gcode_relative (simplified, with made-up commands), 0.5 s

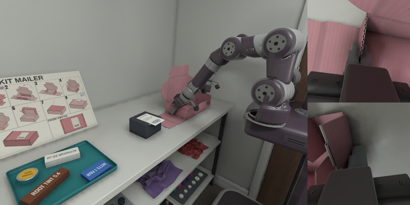R 512 -218 25, 9 22 -97, 3 -98 -22, 0. L 534 106 25, 57 0 -82, 1 -100 1, 7. Base. Camera -14 902 423, 62 -70 -34, -74 -67 4

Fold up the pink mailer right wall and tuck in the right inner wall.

T1 G91 G1 X-0.2 Y17.4 Z34.9 A5.9 B0.1 C0.4 S0.0
T2 G91 G1 X0.0 Y0.0 Z0.0 A0.0 B0.0 C0.0 S0.0
